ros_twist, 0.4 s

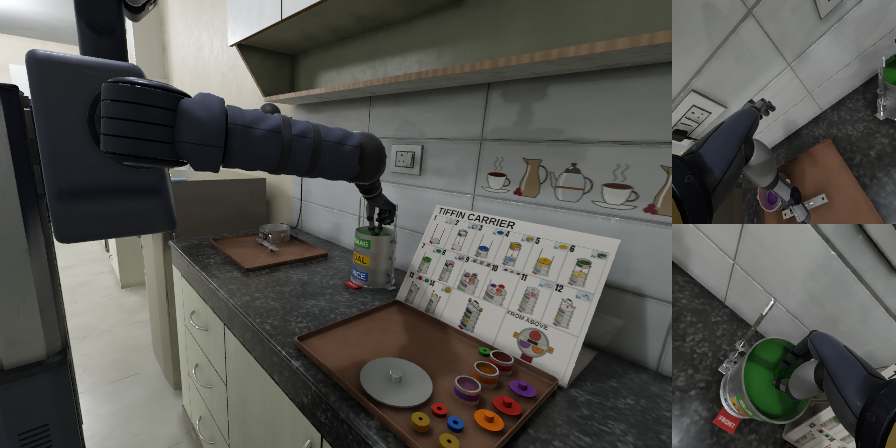R 708 -30 165, -1 2 -100, 99 12 0, 4, tips 15 32 124, 16 58 126, 7 45 63, -11 43 56, -22 42 51. L 631 281 318, 5 0 -100, -100 3 -5, 96, tips 15 36 106, 21 -129 107, 4 -131 108, -12 -130 105, -31 -124 85. Base. Camera -26 -742 426, 61 76 -23, 78 -62 4

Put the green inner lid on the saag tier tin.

right_twist: {linear: {x: 0.000, y: 0.000, z: -0.030}, angular: {x: 0.00, y: 0.00, z: 0.00}}
right_gripper: {position: 0.000}
right_thumb: {thumb_x: 0.000, thumb_y: 0.000, thumb_z: 0.000}
right_index: {index_x: 0.000, index_y: 0.000, index_z: 0.000}
right_middle: {middle_x: 0.000, middle_y: 0.000, middle_z: 0.000}
right_ring: {ring_x: 0.000, ring_y: 0.000, ring_z: 0.000}
right_little: {little_x: 0.000, little_y: 0.000, little_z: 0.000}
left_twist: {linear: {x: 0.000, y: 0.000, z: 0.000}, angular: {x: 0.00, y: 0.00, z: 0.00}}
left_gripper: {position: 0.096}
left_thumb: {thumb_x: 0.000, thumb_y: 0.000, thumb_z: 0.000}
left_index: {index_x: 0.000, index_y: 0.000, index_z: 0.000}
left_middle: {middle_x: 0.000, middle_y: 0.000, middle_z: 0.000}
left_ring: {ring_x: 0.000, ring_y: 0.000, ring_z: 0.000}
left_little: {little_x: 0.000, little_y: 0.000, little_z: 0.000}
cmd_vel: {linear: {x: 0.000, y: 0.000}, angular: {z: 0.000}}
